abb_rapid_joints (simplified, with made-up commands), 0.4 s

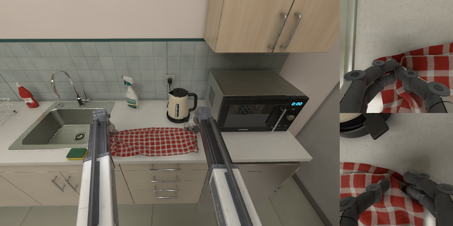R joints -9 86 237 10 -66 89, 777 -10 25, 32 22 -92, 17 -97 -17, 22, tips 0 -19 145, 12 18 147, -12 22 146. L joints 30 87 191 1 -66 69, 656 514 24, 31 17 -94, 18 -98 -11, 0, tips 0 6 145, 12 -7 146, -12 -8 147. Torso joints 691. Camera 46 15 763, 76 13 -63, 16 -99 0
T_ROB_R: MoveAbsJ [-9.4,86.5,237.1,10.1,-65.6,89.0], v10, fine, tool0;
T_ROB_R: g_MoveTo 21.7;
T_ROB_R: Set_thumb [0.0,-18.9,145.4];
T_ROB_R: Set_index [11.5,18.1,146.6];
T_ROB_R: Set_middle [-11.5,21.7,145.9];
T_ROB_L: MoveAbsJ [29.7,86.6,191.4,0.6,-66.1,69.2], v10, fine, tool0;
T_ROB_L: g_MoveTo 0.0;
T_ROB_L: Set_thumb [0.0,6.4,145.0];
T_ROB_L: Set_index [11.5,-6.7,146.4];
T_ROB_L: Set_middle [-11.5,-7.7,147.0];
Set_torso [691.2];

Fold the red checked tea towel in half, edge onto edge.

T_ROB_R: MoveAbsJ [-9.3,86.4,237.3,10.2,-65.6,89.0], v10, fine, tool0;
T_ROB_R: g_MoveTo 22.3;
T_ROB_R: Set_thumb [0.0,-18.4,145.1];
T_ROB_R: Set_index [11.5,18.0,146.7];
T_ROB_R: Set_middle [-11.5,23.3,146.0];
T_ROB_L: MoveAbsJ [30.2,86.5,195.2,2.4,-67.2,68.7], v40, fine, tool0;
T_ROB_L: g_MoveTo 0.4;
T_ROB_L: Set_thumb [0.0,2.0,142.7];
T_ROB_L: Set_index [11.5,-2.1,144.2];
T_ROB_L: Set_middle [-11.5,-2.2,144.5];
